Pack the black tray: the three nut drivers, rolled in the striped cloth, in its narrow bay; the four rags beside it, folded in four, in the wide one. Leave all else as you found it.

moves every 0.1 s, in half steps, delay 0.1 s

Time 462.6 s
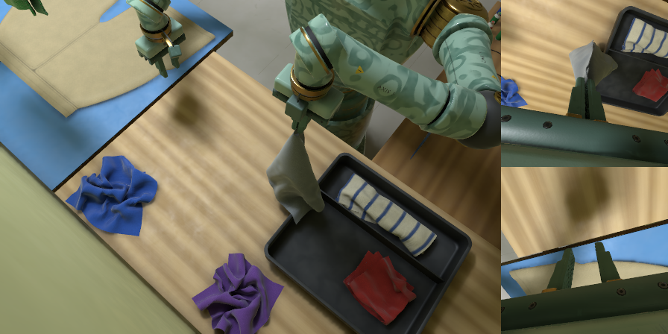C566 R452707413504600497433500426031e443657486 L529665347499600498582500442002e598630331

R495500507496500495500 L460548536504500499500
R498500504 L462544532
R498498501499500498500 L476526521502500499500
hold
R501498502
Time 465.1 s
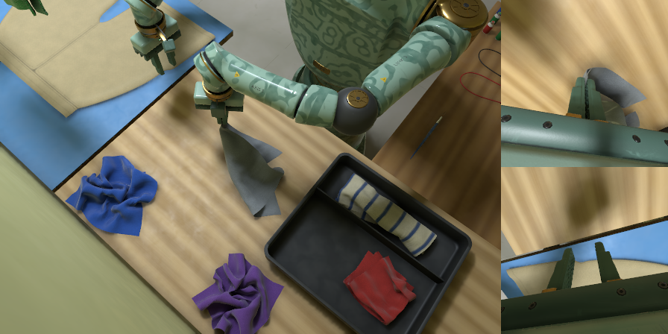C566 R450707415506600494433500426031e443658490 L488714380500600500600500498002e555657351

L482522515500466500500
R498500501 L483522514501466502500
L485520513500464503500
L486518514498464501500
R501498502 L486516512500466500500
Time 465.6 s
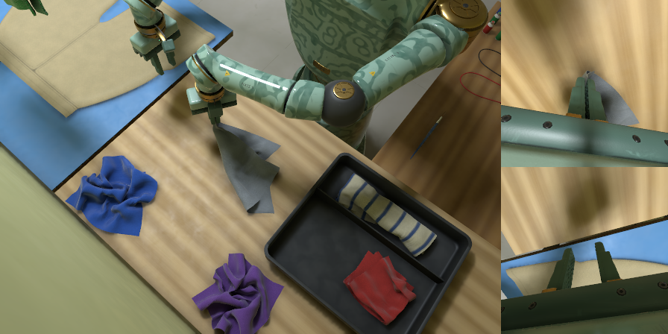C566 R450708415506600494433500426031e443658490 L482721384500600500594500535002e550659358

L488518510500466500500
L488516510500464500500
R498498501 L489514512500464503500
L491514508498466501500
L492512506500470500500
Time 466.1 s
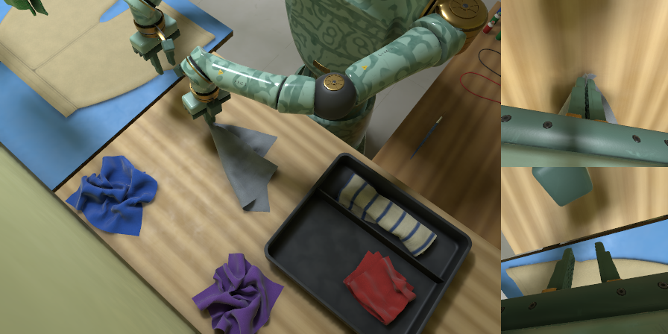C566 R450707415506600494433500426031e443658490 L479726387500600500577500564002e547661363

R501500502 L495508507500476500500
L498504504500482500500
L500502503500490500500
hold
hold
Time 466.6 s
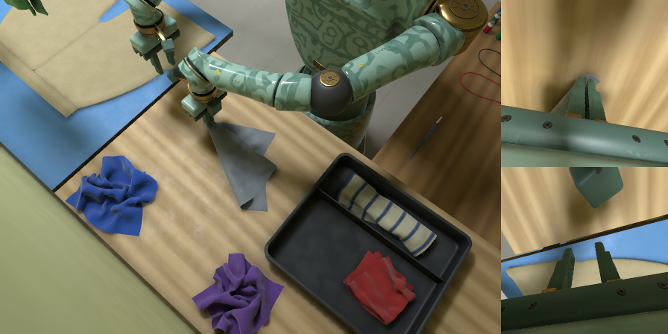C566 R450708415506600494433500426031e443658490 L478728387500600500567500574002e546661364

L500498500
L500500500
L501502502
L501504502
L502506499
L500506500501500502500
hold
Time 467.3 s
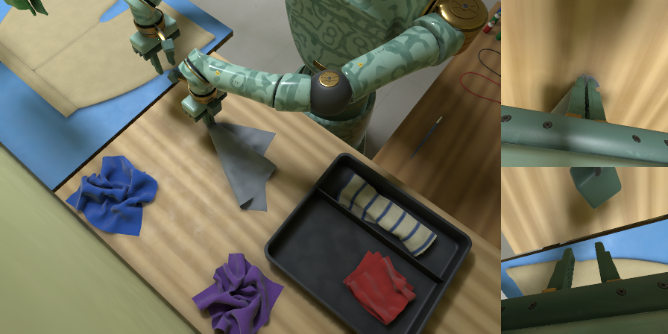C566 R450708415506600494433500426031e443658490 L478729387500600500567500574002e546662364

hold
hold
L503500500500498500510
L503500500500498500517
hold
L500498500499500498505
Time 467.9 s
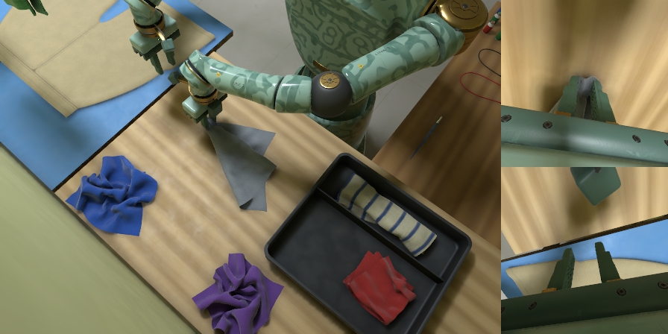C566 R450708415506600494433500426031e443658490 L478729387499600501567500575019e546662364

hold
hold
hold
L503480500
R503500497 L504462499498500501504
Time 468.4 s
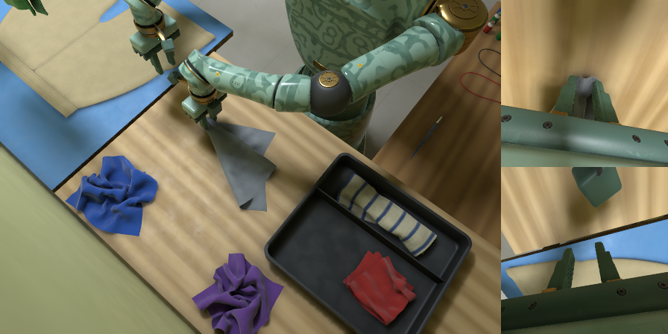C566 R450708415506600494433500426031e443658490 L478729387500600500567500574024e546661364

R512502487503500503500 L512450490
R522506479504500505497 L523446481500500500503
R530508470505500506500 L537460466502498499500
R536512465504500505500 L551476455
R537514463504500505500 L557486450500498500500
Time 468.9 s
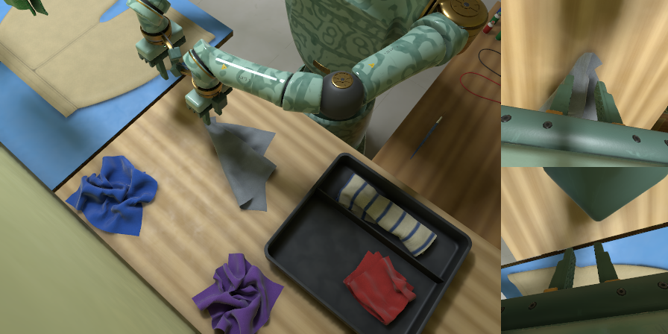C566 R454709411503600497433500426028e443658484 L483717383500600500566501575031e550654357

R539514465504500505500 L557492450500498500504
R539516465 L557496450
R539516465 L558500451
R539518465500500500500 L557502452
R540518467 L557500452500498497503
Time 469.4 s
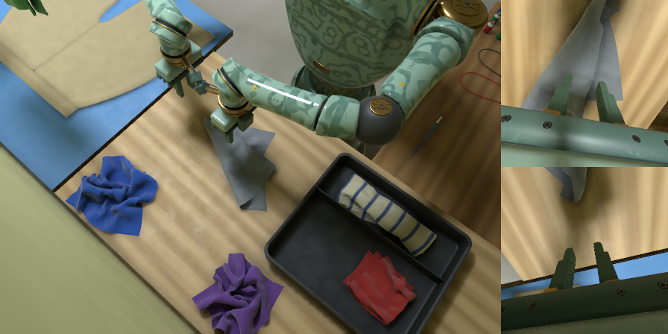C566 R464714401500600500433500426028e443660470 L499715369499600499566501576035e566652341

R539520465 L558502451
R537520466500500500497 L557504452500498500500
R537520469 L554504455
R532518473 L547504460
R523512481 L535504470
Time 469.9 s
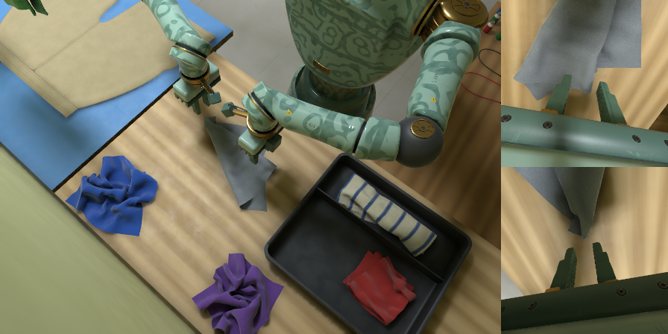C566 R474720391500600500433500426025e447663457 L514716355499600499564501576038e582652332

R515508487499500498500 L524504482500500497503
L512500493
L503498497500498500500
L500498500
L501500502
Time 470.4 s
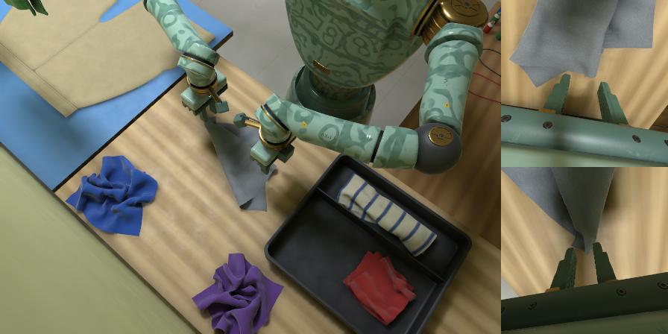C566 R478722388500600500433500426025e448664453 L520717351500600500564500577041e588653329

hold
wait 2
R501502502 L498504504
R501508502 L495512509500502500500
R500514503 L495520512
R500516503 L495524512
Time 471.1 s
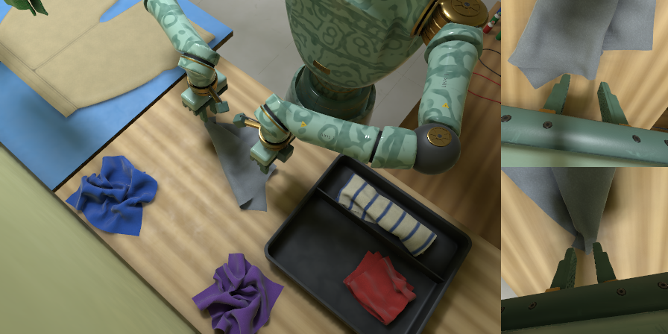C566 R478723388500600500433500426025e448665454 L519718352500600500564500577041e587654330

R500520503 L496526511
R498522501 L498528507
R498520501 L500528503
R501520502 L500526500
R500516500 L501520502
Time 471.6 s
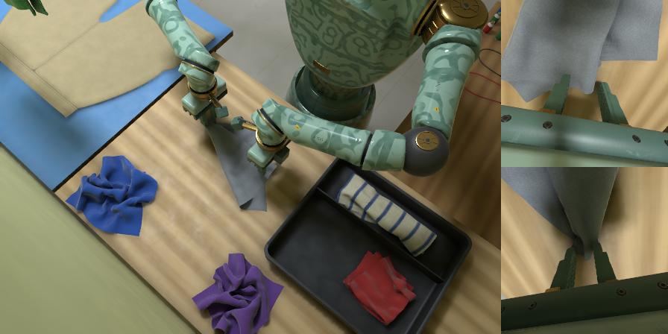C566 R477729388500600500433500426025e449669454 L518727354500600500564500576041e585660331

R500510500 L500512500
hold
L501500502
hold
hold
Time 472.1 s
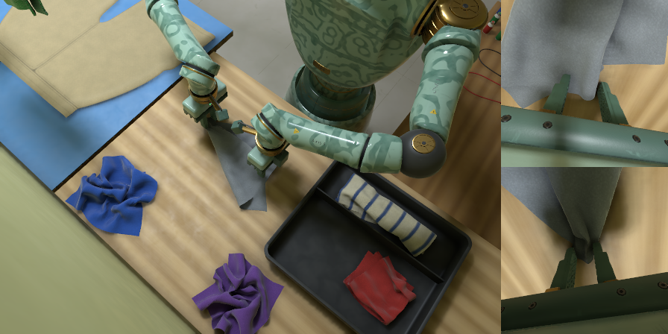C566 R477731388500600500433500426025e449670454 L518729354500600500564500576041e585661331

R501500502501500502496 L500498500500500500493
hold
R500498500
hold
hold
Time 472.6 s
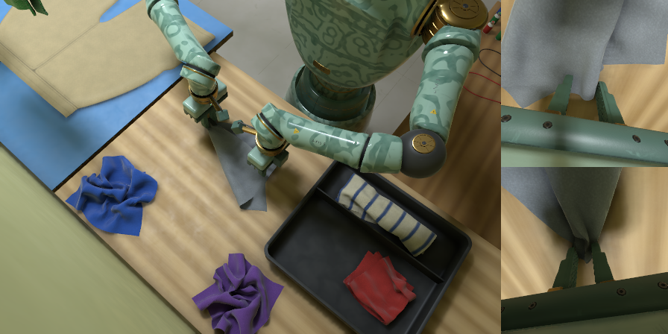C566 R477731388500600501433500426021e449670454 L518729354500600500564500576034e585661331

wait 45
R501500502498500501496 L501500502500500500494
hold
R501498502500500500497
R500498500500500500491 L500498500500500500497
hold
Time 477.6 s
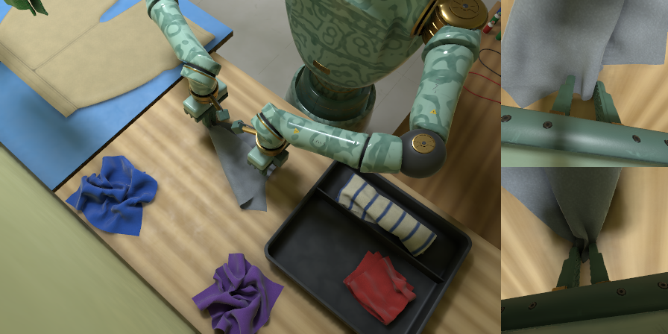C566 R477731389499600500433500425014e449670454 L518729354500600500564500576028e585661331

R501500502500500500510
R501500502
hold
R500498500500500500496 L501500502500500500496
hold
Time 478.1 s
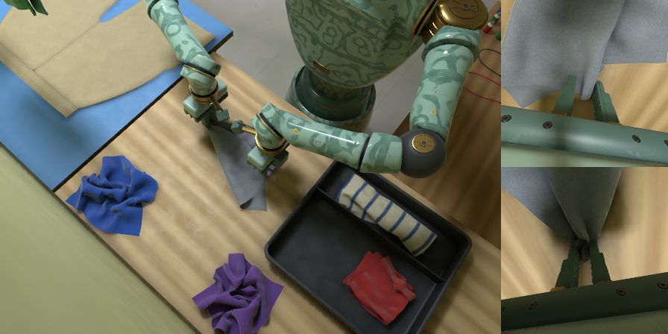C566 R477731388499600500433500425015e449670454 L518729354500600500564500576021e585661331

L500498500500500500497
L500498500
hold
R501500502500500500497 L501500502500500500496
R501500502500500500497
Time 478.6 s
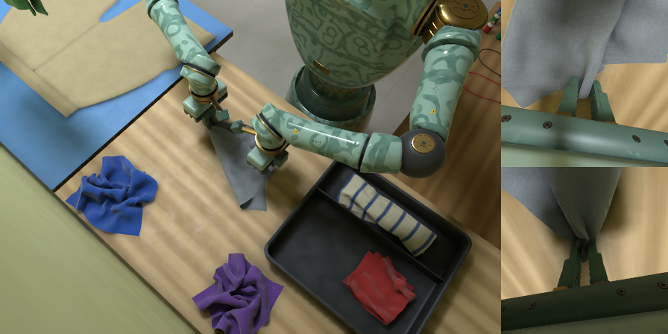C566 R477731388499600500433500425009e449670454 L518729353500600500564500576014e585661331

R501500502500500500497
hold
R500500500500500500506 L500498500
hold
hold
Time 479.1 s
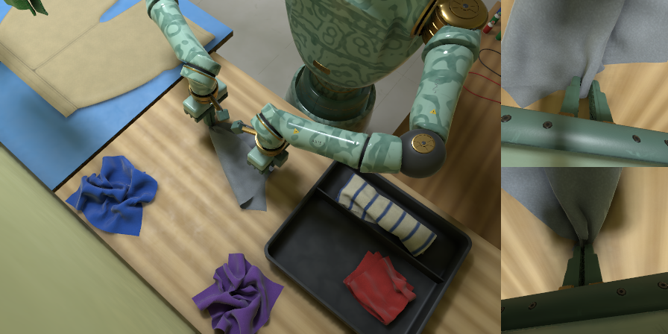C566 R477731388499600500433500425005e449670454 L518729354500600500564500577014e585661331

R501498502500500500497
hold
R500500500500500500506
R500500500
R501498502500500500497
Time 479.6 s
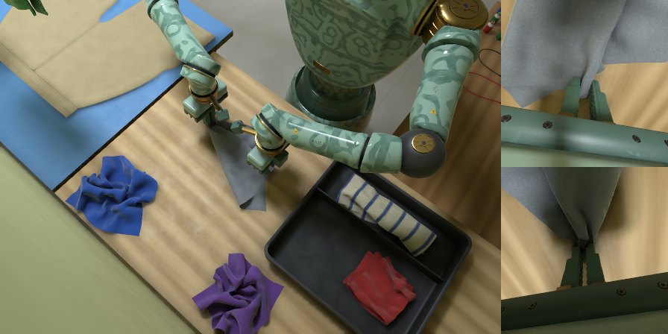C566 R477731388499600500433500425009e449670454 L518729353500600500564500577014e585661331

R501498502
hold
R500500500500500500506
hold
hold
